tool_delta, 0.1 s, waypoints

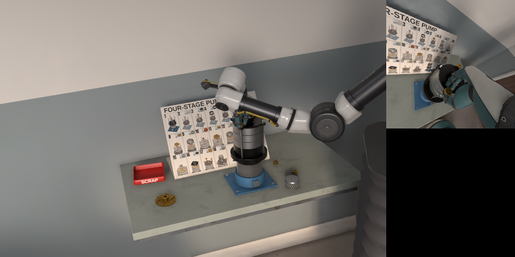R 115 599 1288, 0 100 1, 43 0 90, 20, tips 15 29 124, 24 65 125, 6 63 126, -10 40 66, -21 39 59. Base. Camera 880, -4 43 90, 100 9 0

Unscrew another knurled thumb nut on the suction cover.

R500499501500500499495t500499500i500495501m500497500r500501500l499500499 B500500500
